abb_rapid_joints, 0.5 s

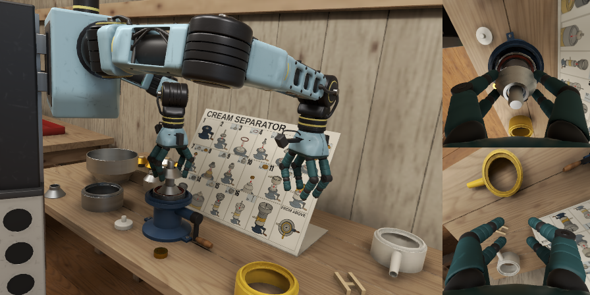R joints 97 77 -105 99 91 -81 -69, 451 -416 230, 0 1 -100, 0 100 1, 37, tips 19 -26 132, 19 27 131, -19 26 131, -19 -25 131. L joints 72 1 -95 108 -110 91 117, 264 -89 177, 0 0 -100, 99 15 0, 53, tips 19 34 131, 19 -35 131, -19 -35 131, -19 35 131. Torso joints 744. Base. Camera -76 -939 473, 49 84 -22, 87 -49 9
T_ROB_R: MoveAbsJ [97.2,77.1,-105.2,98.6,90.5,-81.4,-69.0], vmax, fine, tool0;
T_ROB_R: g_MoveTo 36.8;
T_ROB_R: Set_thumb [18.9,-26.3,131.6];
T_ROB_R: Set_index [18.6,26.7,131.3];
T_ROB_R: Set_middle [-18.6,25.7,130.8];
T_ROB_R: Set_ring [-18.6,-25.4,131.0];
T_ROB_L: MoveAbsJ [71.5,0.6,-95.1,108.0,-109.6,90.9,116.6], vmax, fine, tool0;
T_ROB_L: g_MoveTo 52.9;
T_ROB_L: Set_thumb [18.9,34.1,130.6];
T_ROB_L: Set_index [18.6,-35.0,131.1];
T_ROB_L: Set_middle [-18.6,-35.5,131.2];
T_ROB_L: Set_ring [-18.6,34.7,131.1];
Set_torso [744.3];
Set_base [0.0,0.0,0.0];

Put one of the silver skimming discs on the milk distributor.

T_ROB_R: Set_thumb [18.9,-26.2,131.6];
T_ROB_R: Set_index [18.6,26.4,131.3];
T_ROB_R: Set_middle [-18.6,25.5,130.8];
T_ROB_R: Set_ring [-18.6,-25.7,131.1];
T_ROB_L: MoveAbsJ [71.0,0.7,-96.0,107.5,-110.4,90.0,116.3], vmax, fine, tool0;
T_ROB_L: g_MoveTo 38.3;
T_ROB_L: Set_thumb [18.6,23.6,129.0];
T_ROB_L: Set_index [18.6,-18.0,128.4];
T_ROB_L: Set_middle [-18.6,-18.2,128.3];
T_ROB_L: Set_ring [-18.6,19.0,128.3];
Set_base [0.1,0.0,0.0];
